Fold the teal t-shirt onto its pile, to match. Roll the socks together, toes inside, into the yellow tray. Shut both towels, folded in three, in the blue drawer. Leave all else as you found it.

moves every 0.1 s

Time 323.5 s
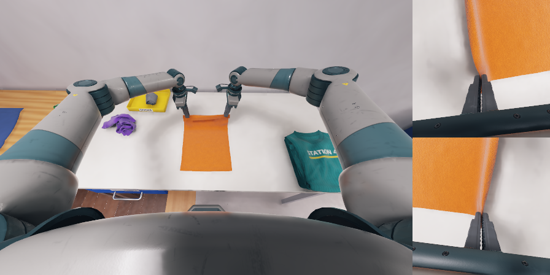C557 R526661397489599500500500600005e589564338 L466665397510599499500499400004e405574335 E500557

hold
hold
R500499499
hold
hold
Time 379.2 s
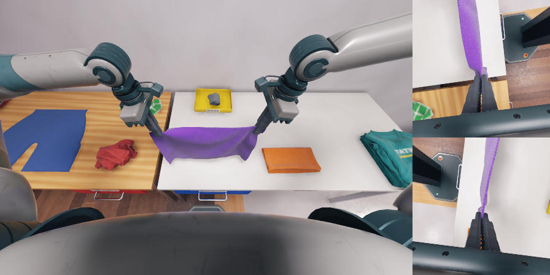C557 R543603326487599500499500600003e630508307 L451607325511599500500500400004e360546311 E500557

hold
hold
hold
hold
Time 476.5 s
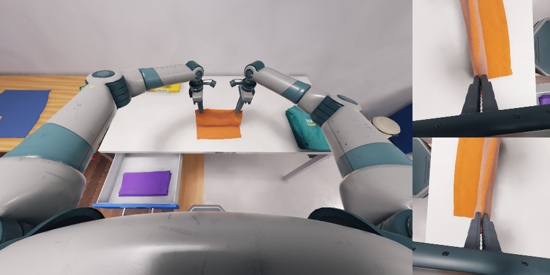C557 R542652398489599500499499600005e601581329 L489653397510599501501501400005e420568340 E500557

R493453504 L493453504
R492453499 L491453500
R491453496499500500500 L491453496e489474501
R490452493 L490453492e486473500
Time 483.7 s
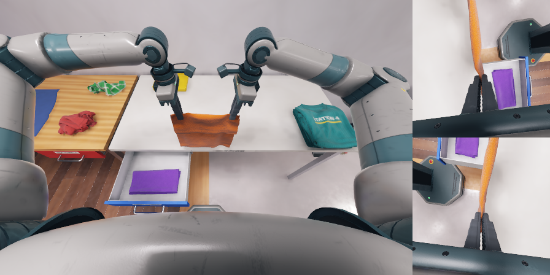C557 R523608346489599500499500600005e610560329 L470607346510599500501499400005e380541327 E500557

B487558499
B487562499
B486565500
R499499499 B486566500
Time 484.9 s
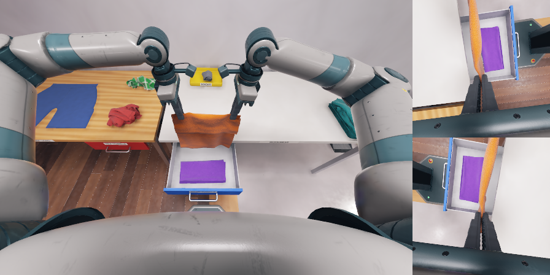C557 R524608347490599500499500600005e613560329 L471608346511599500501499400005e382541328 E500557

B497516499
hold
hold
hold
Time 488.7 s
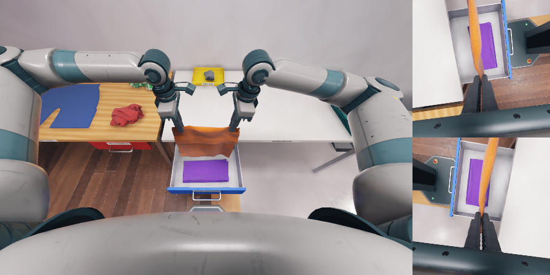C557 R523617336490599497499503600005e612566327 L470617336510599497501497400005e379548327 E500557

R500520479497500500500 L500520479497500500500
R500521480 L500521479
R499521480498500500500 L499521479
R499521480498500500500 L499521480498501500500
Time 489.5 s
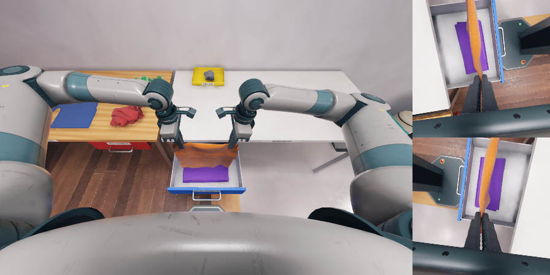C557 R523631325490599493498507600005e613577324 L470631324510599493500493400005e379558326 E500557

R500523482497500501500 L500523482497501500500e501516498
R500523482497500500500 L500523482497501500500e500515498
R500523483497499500500 L500524483497500500500e501515498
R500524484497500500500 L500524483497500500500
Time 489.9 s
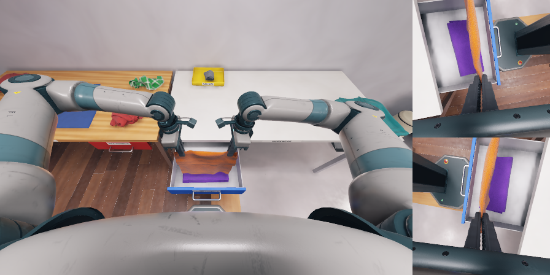C557 R523640319490599489498511599005e614582322 L470640318510599489500489401005e379563325 E500557

R500524484497500500500 L500524484497500500500
R500521486497500500500 L500520486
R500516489 L500516489498500500500
hold
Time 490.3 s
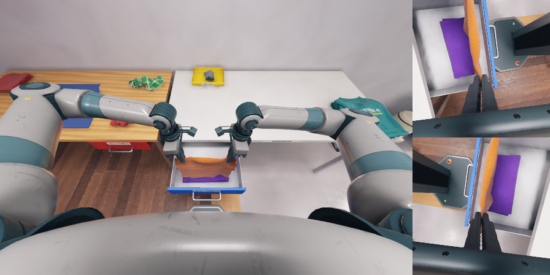C557 R523647314490599486498514599005e614587319 L470647314510599487500487401005e379569324 E500557

R500504496
L501501498
hold
hold
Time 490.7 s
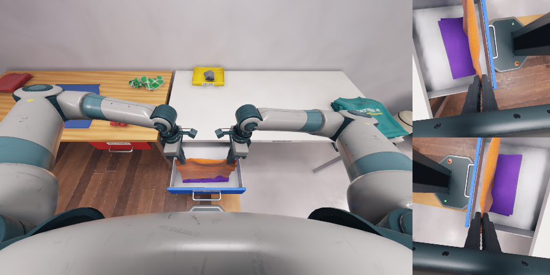C557 R523648314490599486498514599005e614588319 L470648313510599486500486401005e379570324 E500557

L500499499
hold
hold
R501500500
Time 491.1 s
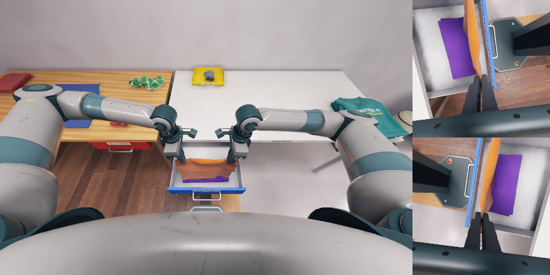C557 R523648314490599486498514599005e614588319 L470648313510599486500486401005e379569324 E500557

L501499500
hold
hold
hold
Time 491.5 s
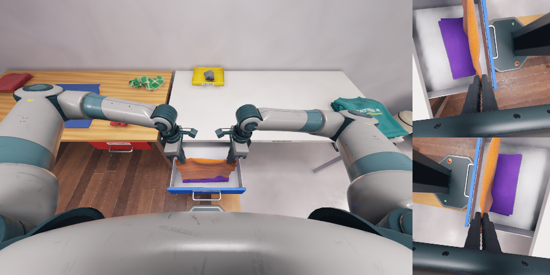C557 R523648314490599486497514599005e614588319 L470648314510599486500486401005e380569324 E500557

hold
hold
hold
hold
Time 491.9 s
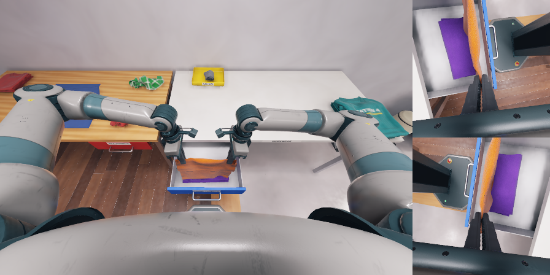C557 R523648314490599486498514599005e614588319 L470648314510599486500486401005e380569324 E500557

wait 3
R500504499 L499505499
R500509501500500500500 L499510501501501500500
R499514505501500500500 L499515505
R499516510502500500500 L499517510502500499500
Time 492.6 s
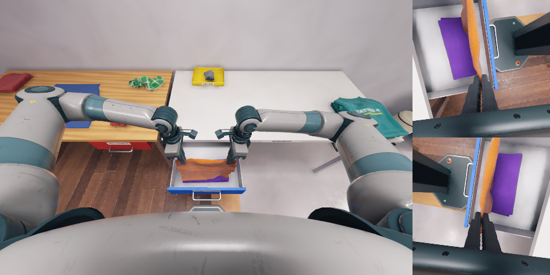C557 R523651315490599486497514599005e614589318 L470651314510599487499487401005e380571324 E500557

R499516517503500500500 L499517517502500499500
R500516522 L499516522503500500500
R500516525503500500500 L500516524503500500500
R500516524 L500516524503500500500
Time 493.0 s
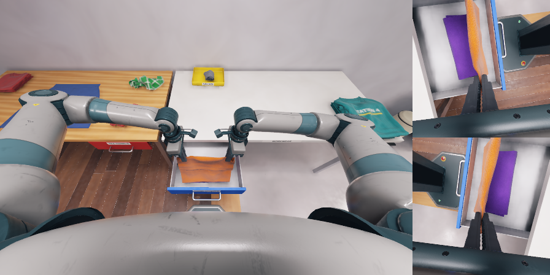C557 R523656321490599489497511599005e614591318 L470656321511599490499490401005e380573323 E500557

R500517523503501500500 L500517523
R500518522503501500500 L500518523503500500500
R500519522503501500500 L500519522503499500500
R500519522503500500500 L500519522503499500500
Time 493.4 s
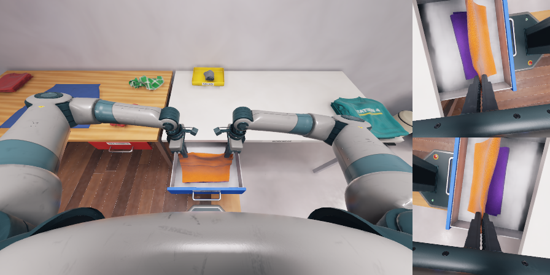C557 R523663329490599492498508600005e613592317 L470663329511599492500492400005e381576323 E500557

R500519522503500500500 L500519521503499500500
R500519521 L500519521503500500500
R500519521503500500500 L500519521
R500519521 L499519521502500500500
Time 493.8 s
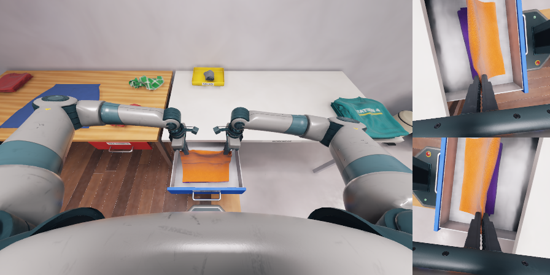C557 R523669336490599494498506600005e611594317 L470669336511599495500495400005e383579323 E500557

R500519521 L500520520502500500500e508505503
R500520520502501500500 L500520520e508505503
R500520520 L500520520502500500500
R500520520503501500500 L500520520502500500500
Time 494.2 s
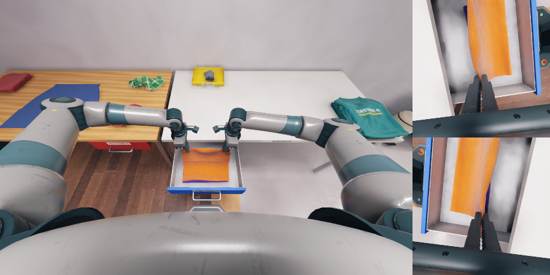C557 R523676343490599496499504600005e608597317 L470676343511599496500496400005e385581324 E500557

R500520520 L500520520503500500500
R500520520 L500520520
R500521519502500500500 L500521520
R500520519 L499520519502499500500
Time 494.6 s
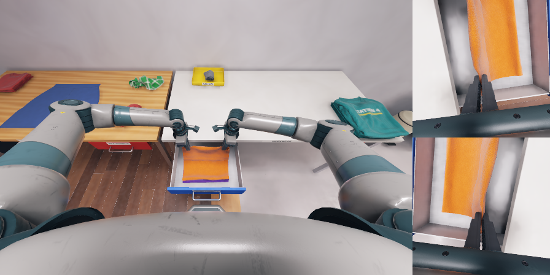C557 R523683350490599497499503600005e605599318 L470683349510599498500498400005e388584324 E500557

R500518516502500500500 L500517516
R500513512 L500513512502500500500
R500508507502500500500 L500508507502500500500
hold
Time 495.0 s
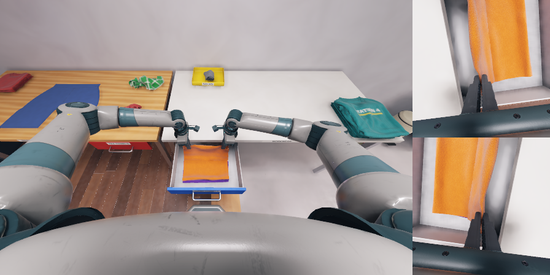C557 R523688355490599498499501600005e603601318 L470688354510599499501499400005e391587324 E500557

hold
hold
R500500496502500501500 L500500496502500500500
R500501492e504500498 L500501493
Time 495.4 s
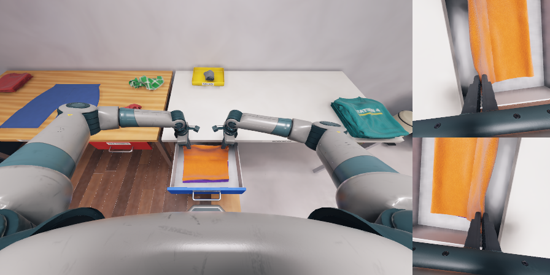C557 R523689355490599499499500600005e603601318 L470689354511599500501500400005e391587324 E500557

R500502487504501501500 L500502487503499500500
R499503483504501500500 L499503483504499500500
R499505480505501500500 L499505480505499500500
R499506480505500500500 L499506480505500500500
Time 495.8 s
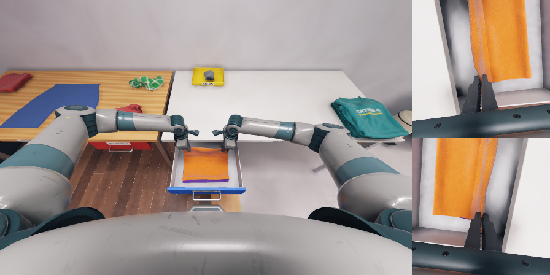C557 R522690350489599503499496600005e605602316 L469690350510599504502504400005e388588322 E500557

R500507480506500500500 L500507480506500500500
R499508480506501500500 L500508480506499500500
R499509480506501500500 L500509480506499500500
R499509481506501500500 L500509481506499500500
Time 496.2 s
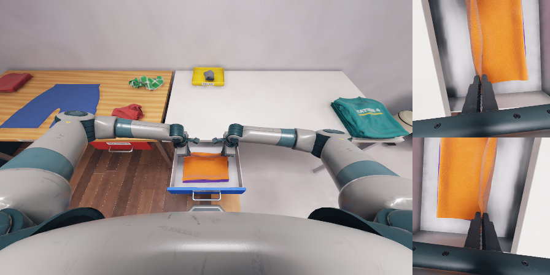C557 R522693344489599510500490600005e608605312 L469693344510599510502510400005e386592319 E500557

R500509482506501500500 L500509482507499500500
R500510482507501500500 L500510482507500500500
R500511482507500500500 L500511482507500500500
R500512482507500500500 L500512483507500500500
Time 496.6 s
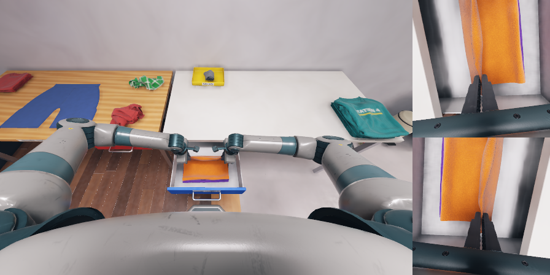C557 R522696338489598516501484599005e609609307 L469696338510598517503517401005e385597316 E500557

R500512483507501500500 L500513483507499500500e499515489
R499513484508501501500 L500513484507499500500
R500513485508501500500 L500513484508499500500
R500514484508501500500 L500514484508499500500
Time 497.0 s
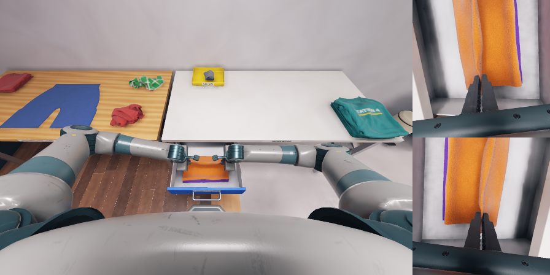C557 R522701333489596524502476597005e610614302 L469701333510597524503524403005e385602312 E500557

R500514485508501500500 L500514485508499499500
R500514485508501500500 L500514485508499499500
R500514486508500500500 L500514486508499500500
R500514486508500500500 L500514486508499500500
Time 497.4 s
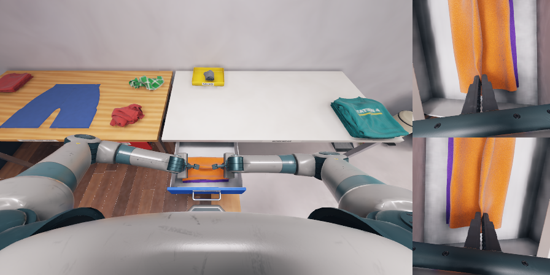C557 R522706329490594532502468595005e610619296 L469706328510594532505532405005e385609306 E500557

R499512488507500500500 L500512488507499500500
R500510490505501500500 L500510490505500500500
L500506494504500500500
R500503497
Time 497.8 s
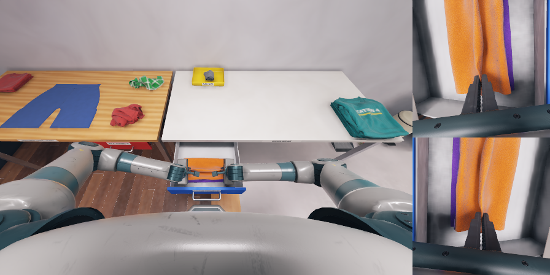C557 R522709326490592537503463593005e610623292 L469710325510592538505538407005e385614303 E500557

L500500499
hold
hold
R500495503500500500500 L500495503499500500500
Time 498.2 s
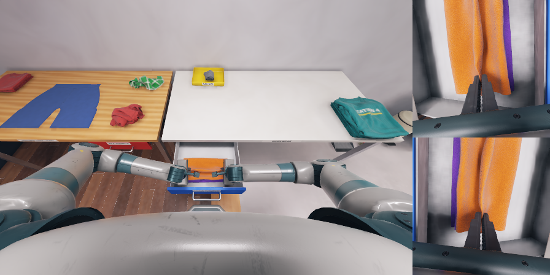C557 R522710326490592538503463593005e610623292 L469710325510592539505538408005e385614302 E500557

R500490506498499500500 L500491506497500500500
R500483512495499500500 L500484512494500500500
R500479515493499500500e502480525 L500479515492501500500
R500475517491499500500e502477527 L500475517491501501500
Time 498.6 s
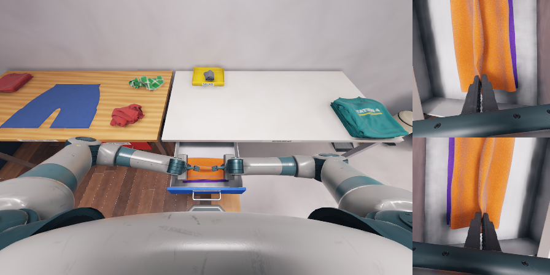C557 R522705330489594532502468595005e610620296 L469705329510594532505532405005e385610306 E500557

R501473517491499500500e501475527 L500473517490501500500
R501472517491499500500e501476525 L500471517490501500500
R501471517491499500500 L500470518490501500500
R500471518490499500500 L500470518491501500500e502467524
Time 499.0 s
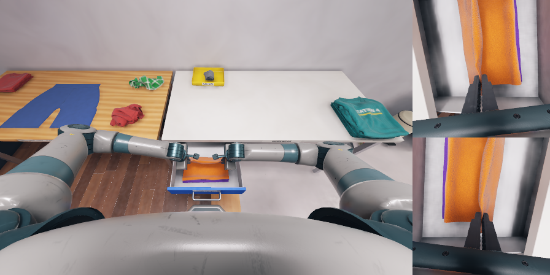C557 R523696335489597523501477597005e611612304 L469696335510597522503522402005e384601313 E500557

R500470518490499500500 L501470518491501500500e503468522
R500469515490499500500 L501470515490501500500
R500469511491499500500 L501469511490501500500
R500469504491499500500 L500469504491501500500
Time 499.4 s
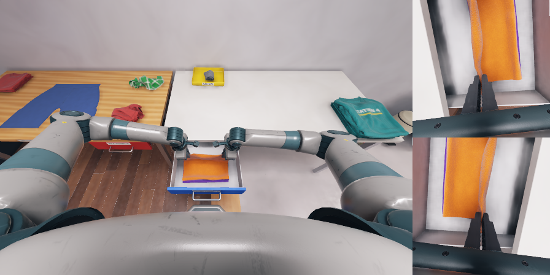C557 R523686340489599512500488599005e611604311 L469686340510599511502511401005e384591319 E500557

R500469497491499500500 L500468497492501500500
R500468490492499500500 L500468490492501500500
R500468485493499500500 L500469485493501500500
R500469480493499500500 L500469480493501500500
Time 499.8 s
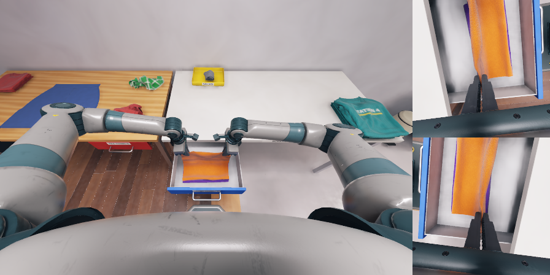C557 R522676337489599504499496600005e611599314 L469676337510599503501503400005e383584321 E500557

R501469478493499500500 L500469477493501500500
R500469476493499500500 L500469476493501500500
R500470476493499500500 L500470476493500500500
R500470476494500499500 L500471476493500501500
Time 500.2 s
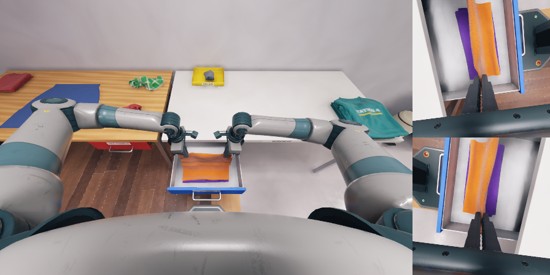C557 R523666330489599497498503600005e613595315 L470667330511599496501496400005e381579322 E500557

R500470477494500500500 L500470477494500500500
R500471477495500500500 L500470477495501500500e498484504
R500472477495499500500 L500471477495501500500e497483504
R500472476495499500500 L500472476
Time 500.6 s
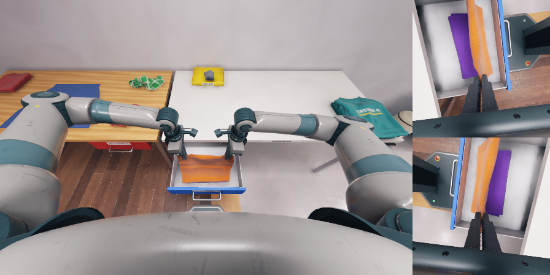C557 R523657323489599492498508600005e614592317 L470657323511599491500491400005e380574323 E500557

R501473475495499500500 L500473475495501500500
R501474474495500500500 L500474474495500500500
R500475473495500499500 L500476473495500500500
R500477471494499499500 L500477471494501500500
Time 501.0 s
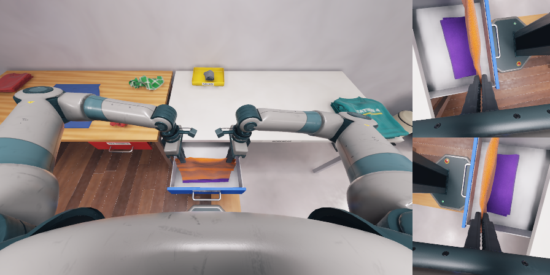C557 R523649315489599487498513599005e614589318 L470649314511599487500487401005e379571323 E500557

R500479470493499500500 L500479471493501500500
R500483473493499500500 L500483473493501500500
R500488478 L500488477494501501500
R500492485496499500500 L500492485
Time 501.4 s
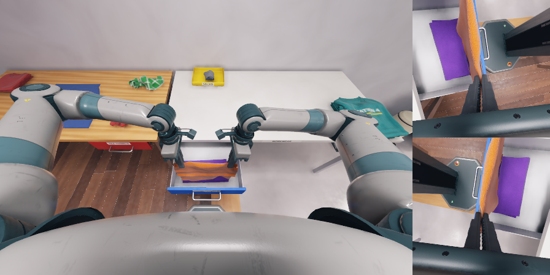C557 R523644307490598481497519598005e614588319 L470644306510597480499480402005e379569324 E500557

R500496492 L500496492498500500500
hold
hold
hold
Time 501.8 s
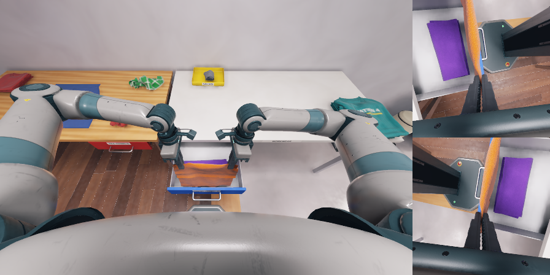C557 R523643306490597479496520598005e614588319 L470643305510597479499479402005e379569324 E500557

hold
hold
hold
hold
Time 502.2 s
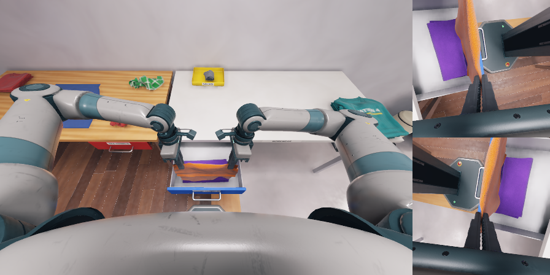C557 R523643306490597479496520598005e614588319 L470643305510597479499479402005e379569324 E500557

hold
hold
hold
hold
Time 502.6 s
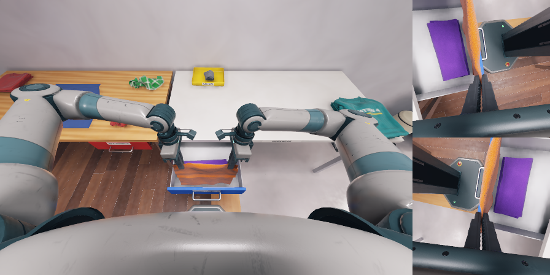C557 R523643306490597479496520598005e614588319 L470643305510597479499479402005e379569324 E500557

hold
hold
hold
hold
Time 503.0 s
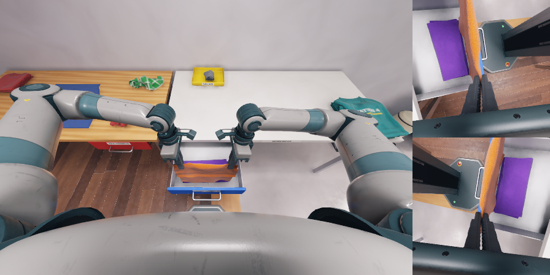C557 R523643306490597479496520598005e614588319 L470643305510597479499479402005e379569324 E500557

hold
hold
hold
hold
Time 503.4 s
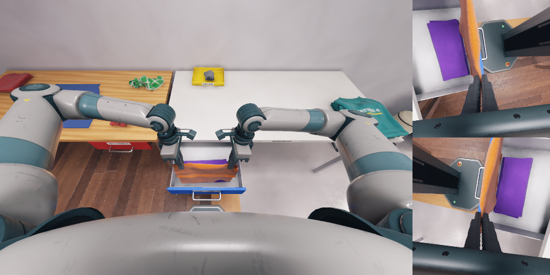C557 R523643306490597479496520598005e614588319 L470643305510597479499479402005e379569324 E500557

hold
hold
hold
hold
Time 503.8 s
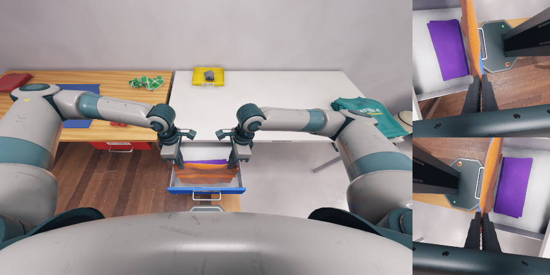C557 R523643306490597479496520598005e614588319 L470643305510597479499479402005e379569324 E500557

hold
hold
hold
hold
